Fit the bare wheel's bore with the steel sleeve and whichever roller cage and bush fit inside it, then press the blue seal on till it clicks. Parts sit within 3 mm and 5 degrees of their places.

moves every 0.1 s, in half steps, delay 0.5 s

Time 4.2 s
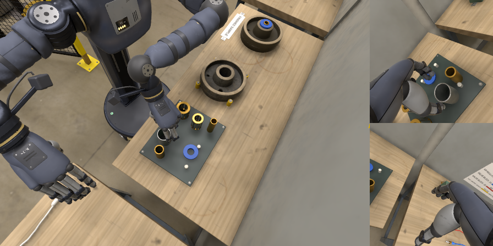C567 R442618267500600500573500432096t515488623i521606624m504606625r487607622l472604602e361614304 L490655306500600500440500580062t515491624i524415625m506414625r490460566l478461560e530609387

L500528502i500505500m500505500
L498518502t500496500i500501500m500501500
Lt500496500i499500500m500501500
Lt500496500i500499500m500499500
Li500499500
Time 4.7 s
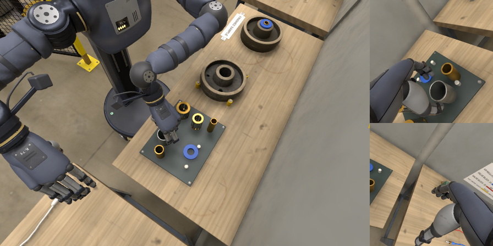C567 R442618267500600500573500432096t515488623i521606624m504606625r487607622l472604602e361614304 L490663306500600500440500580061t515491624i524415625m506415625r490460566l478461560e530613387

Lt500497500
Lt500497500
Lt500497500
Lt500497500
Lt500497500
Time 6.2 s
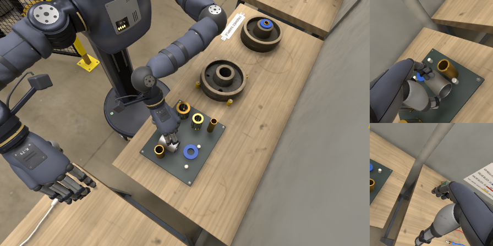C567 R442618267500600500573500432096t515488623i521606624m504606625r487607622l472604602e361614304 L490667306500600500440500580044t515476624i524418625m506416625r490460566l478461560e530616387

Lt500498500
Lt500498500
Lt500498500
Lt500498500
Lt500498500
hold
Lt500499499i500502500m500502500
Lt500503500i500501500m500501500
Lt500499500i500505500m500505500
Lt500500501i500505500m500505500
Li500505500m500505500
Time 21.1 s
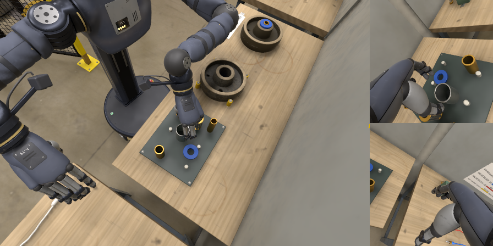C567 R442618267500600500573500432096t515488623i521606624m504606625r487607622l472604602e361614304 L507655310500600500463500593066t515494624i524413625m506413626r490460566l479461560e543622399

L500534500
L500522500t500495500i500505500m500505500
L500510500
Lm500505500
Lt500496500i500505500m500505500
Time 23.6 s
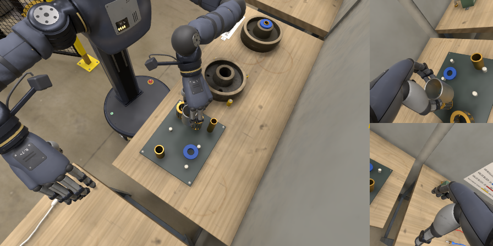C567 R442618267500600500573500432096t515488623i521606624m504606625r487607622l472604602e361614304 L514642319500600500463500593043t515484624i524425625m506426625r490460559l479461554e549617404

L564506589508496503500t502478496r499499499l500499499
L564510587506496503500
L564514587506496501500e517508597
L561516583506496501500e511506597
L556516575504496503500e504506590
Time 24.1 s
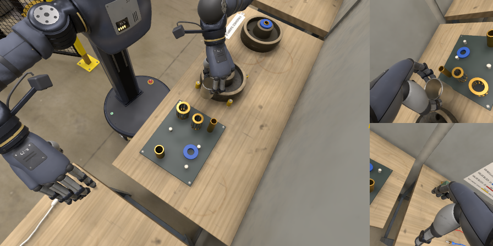C567 R442618267500600500573500432096t515488623i521606624m504606625r487607622l472604602e361614304 L531637343498600504459495591043t515484624i524425625m506426625r490459557l478459552e561616425

L542518559
L527520537502498500500
L512516517
L502506504502500500500
L500500500
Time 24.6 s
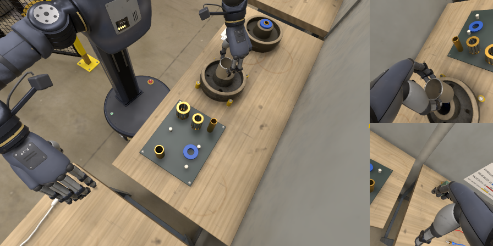C567 R442618267500600500573500432096t515488623i521606624m504606625r487607622l472604602e360613305 L548641366495599510456489589043t515484624i524425625m506426625r490458556l478458551e566619452

hold
hold
L500510502
L498522502500500502500
L500520502
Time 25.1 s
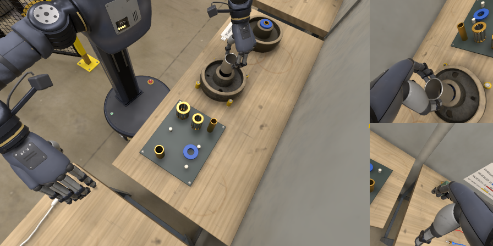C567 R442618267500600500573500432096t515488623i521606624m504606625r487607622l472604602e360614305 L553644374495599511455488588043t515484624i524425625m506426625r490458556l478458551e566621463

L502512498
L501508494498500498500
L501504494
L502504500494500497500
L499504504489500495500
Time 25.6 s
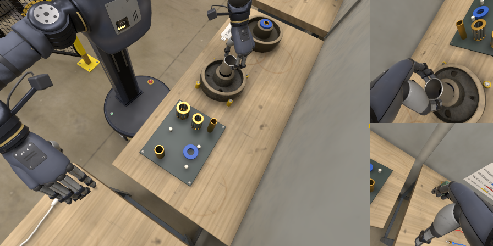C567 R442618267500600500573500432096t515488623i521606624m504606625r487607622l472604602e360614304 L553648374494599511455487588043t515484624i524425625m506426625r490458556l478458551e565622464

L495506511487500494500
L495508511487500494500
hold
L498500502
hold
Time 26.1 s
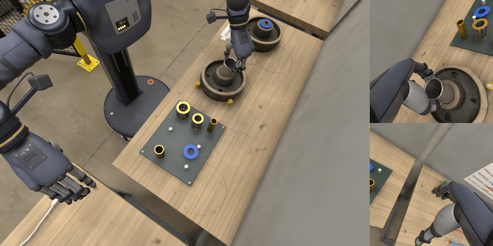C567 R442618267500600500573500432096t515488623i521606624m504606625r487607622l472604602e360614304 L553650373496600508455491589043t515484624i524426625m506426625r490458556l478458551e565624465

hold
L498510500
L498524500498500500500
L500536502
L500540502t501483497i499508499m500508498r500499500
L500532502t500494499i500503499m500503499
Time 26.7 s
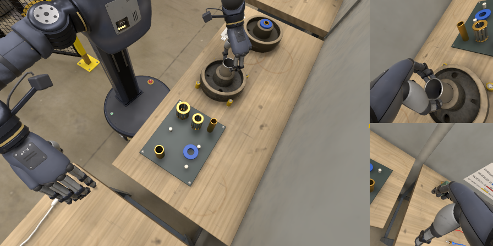C567 R442618267500600500573500432096t515488623i521606624m504606625r487607622l472604602e360614304 L553651374499600501455499589043t515484624i524426625m506426625r490458556l478458551e564625471

L498522500t500501500i500499500m500499500r500501500
L498510500500500498500t500502500i500498500m500498500r500501500
Lt500503500i500497500m500497500
Lt500504500i500495500m500495500
Lt500502500m500495500r500502503l500501501
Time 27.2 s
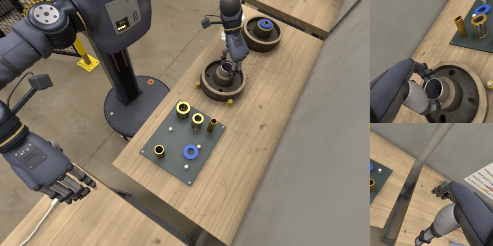C567 R442618267500600500573500432096t515488623i521606624m504606625r487607622l472604602e360614304 L553659375499600500455500589043t515484624i524426625m506426625r490458556l478458551e563628473

L502498500t500502500i500496500m500495500r500501506l501502505
L500490500l501501504
L498482496r500500503l500501503
L487482479r500500502l501502503
L477486461t500499500r500500502l501502503
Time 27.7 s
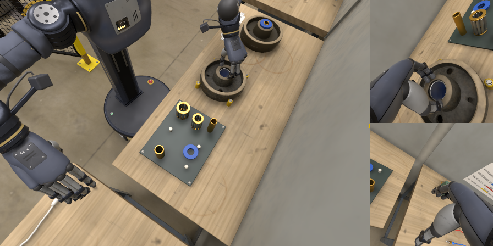C567 R442618267500600500573500432096t515488623i521606624m504606625r487607622l472604602e360614304 L552662375500600500455500589051t515488624i524422625m506422626r490458556l478458551e563630473

L464490436r500500502e510500418
L453492419r500500502
L449492414r500500502l500499501
L447492414
L449490414l500499501
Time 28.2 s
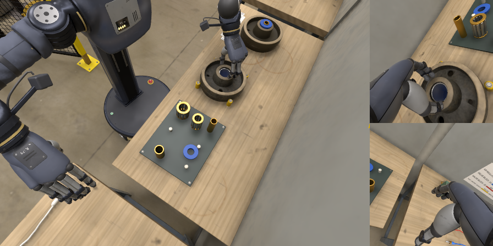C567 R442618267500600500573500432096t515488623i521606624m504606625r487607622l472604602e360614304 L551659373500600500455500589057t515489624i524418625m506418626r490460562l478461556e563629470

L449490414
L449492414e471488403
L449492416e466484408
L454490423e463488418
L461494434e465488432
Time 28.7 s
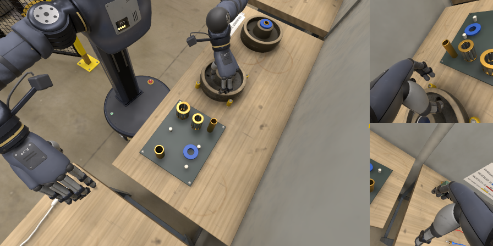C567 R442618267500600500573500432096t515488623i521606624m504606625r487607622l472604602e361614304 L539656352499600500455500589056t515489624i524418625m506418626r490460565l479461559e564630443

L475506459e477496459
L488514481e488510483
L497512494e495506495
Le500500500
hold
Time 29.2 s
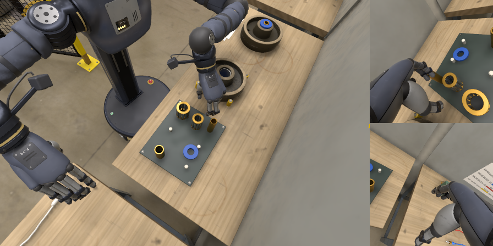C567 R442618267500600500573500432096t515488623i521606624m504606625r487607622l472604602e360613304 L525654328500600501455499589056t515489624i524418625m506418626r490460566l479461559e556627417

hold
L500512500
L500524502
L500536502
L500542500
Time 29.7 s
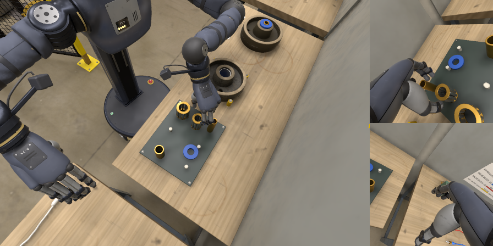C567 R442618267500600500573500432096t515488623i521606624m504606625r487607622l472604602e361614304 L522656322500600500455500589056t515489624i524418625m506418626r490460566l479461559e552627411

L500538500
L500526500t500496500i499504500m500505500
L500516502t500495500i499505500
Lt500495500i500505500m500505500
L500500500t500496500i500505500m500505500
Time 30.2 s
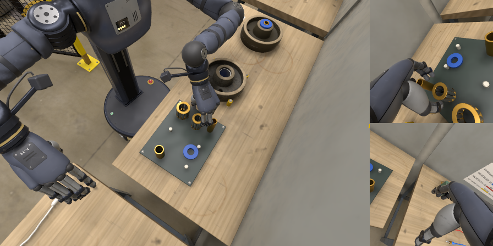C567 R442618267500600500573500432096t515488623i521606624m504606625r487607622l472604602e361614304 L522661322500600500455500589056t515489624i524418625m506418626r490460566l479461559e552630412

Lt500496500i500505500m500505500
L500500500t500496500i500505500m500506500
Lt500496500i500505500m500506500
Lt500501500i500499500m500503500
Lt500493499i499503500m500504499
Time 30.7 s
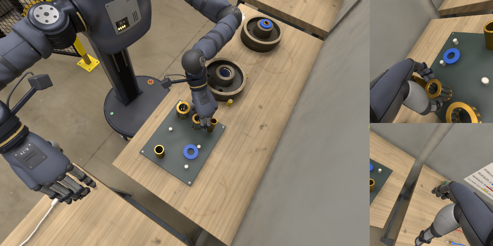C567 R442618267500600500573500432096t515488623i521606624m504606625r487607622l472604602e361614304 L522667322500600500455500589047t515485624i524422625m506422626r490460566l479461559e552634413

Lt501484497i499507499m500507497r500500497l500500498
Lt501481496i499509498m500508497l501500497
L500498500t501485497i500507498m500507497r500500497
L500486500t501484497i499509498m500509497r500500497l501499497
L500468502t501483497r500500497
L503444508t501481496i499510498m500510497l500500498
L510428517t501478495i499510498m500511497r500499497l500500498
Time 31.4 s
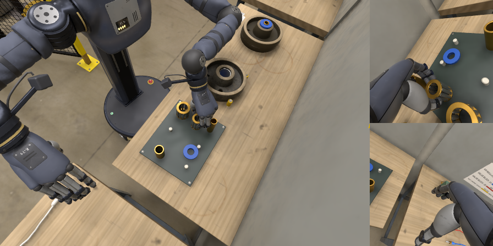C567 R442618267500600500573500432096t515488623i521606624m504606625r487607622l472604602e361614304 L522667322500600500455500589038t515481624i523428626m506428626r490460565l479461559e552634413

L526434543502500500500i499511498l500500498
L541450569506500501500r500499497l500499498e535470554
L553466584506500503500l500499498
L556476590506500503500r500499498
L556482590506500503500
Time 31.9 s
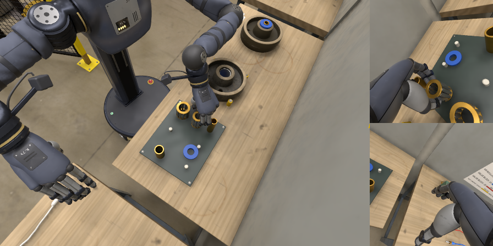C567 R442618267500600500573500432096t515488623i521606624m504606625r487607622l472604602e361614304 L522661322500600500455500589037t515480624i524428625m506429625r490460561l479460555e552631412

L554482590506500503500
L554482590506500503500t502478494r499499499l500499499
L556484590506500503500
L553486586506500503500e507486588
Re498498500 L546488577506500503500e505486582
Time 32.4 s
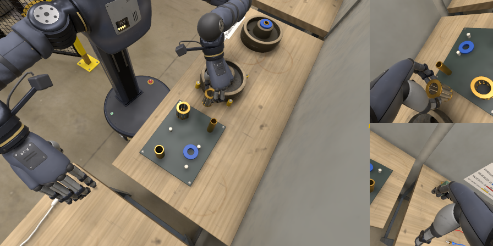C567 R442618267500600500573500432096t515488623i521606624m504606625r487607622l472604602e361614304 L533649341498600504455496589036t515480624i524429625m507429626r490459557l478459552e561625428

L533498552
L518508528
L507506511
hold
hold
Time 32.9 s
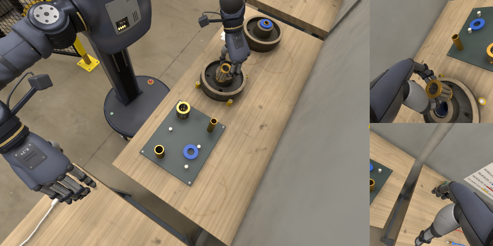C567 R442618267500600500573500432096t515488623i521606624m504606625r487607622l472604602e360613305 L548645366496600509455490589036t515480624i524428626m507429626r489458556l478458551e566624454

L498510500
L498520500
L500520500
L502514500t503478495m499512496r500499500
L502508498498500500500
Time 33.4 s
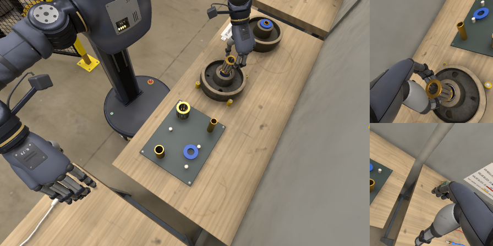C567 R442618267500600500573500432096t515488623i521606624m504606625r487607622l472604602e360613305 L553646374495599510455488589036t515479624i524428626m507428626r489457556l478458550e565623463

L501504496
L500502500494500497500
L497504506489500493500
L493506511487500494500
L493506511487500496500
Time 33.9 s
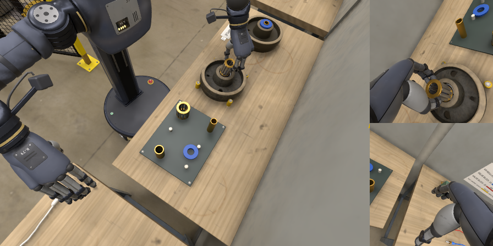C567 R442618267500600500573500432096t515488623i521606624m504606625r487607622l472604602e360613305 L553650374495599511455488588036t515479624i524428626m506429626r489457556l478458550e565625464

L497504506
L498500502498500498500
hold
hold
L500508502
